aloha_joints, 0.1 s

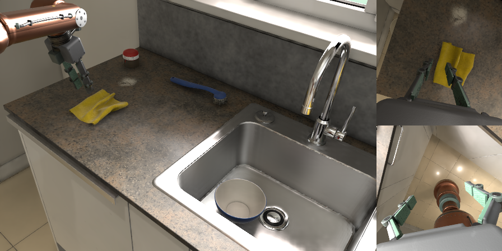R joints 108 40 -73 83 -72 98 -112, 510 14 1150, 0 0 -100, 0 -100 0, 138. L joints 17 104 -54 36 134 -64 -9, 217 1016 979, 16 21 -96, 80 -60 0, 40. Torso joints 388. Camera 443 2 1580, 10 79 -61, 99 -9 4
[0.295, 1.810, -0.940, 0.629, 2.347, -1.122, -0.160, 0.29, 1.878, 0.693, -1.276, 1.447, -1.254, 1.702, -1.962, 1.00, 0.388]

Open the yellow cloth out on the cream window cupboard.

[0.295, 1.754, -0.933, 0.599, 2.319, -1.108, -0.170, 0.29, 1.878, 0.694, -1.276, 1.448, -1.254, 1.702, -1.962, 1.00, 0.388]
